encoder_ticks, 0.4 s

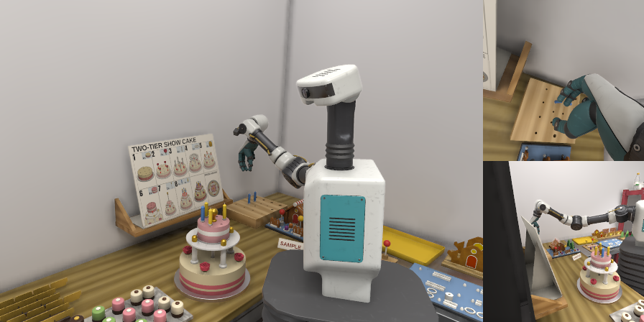R joints 48 68 65 41 -99 16, 390 -735 251, -17 15 -97, 67 -70 -23, 30, tips 15 24 124, 24 69 125, 6 69 125, -10 40 66, -22 39 60. Torso joints 305. Base. Camera 69 837 691, 21 -95 -25, -97 -23 4
2599,2817,2793,2518,926,2225,30,15,24,124,24,69,125,6,69,125,-10,40,66,-22,39,60,305,0,0,2048

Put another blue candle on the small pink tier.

2442,2819,2713,2459,1152,2388,30,15,24,124,24,69,125,6,70,125,-10,40,66,-21,39,60,305,0,0,2048
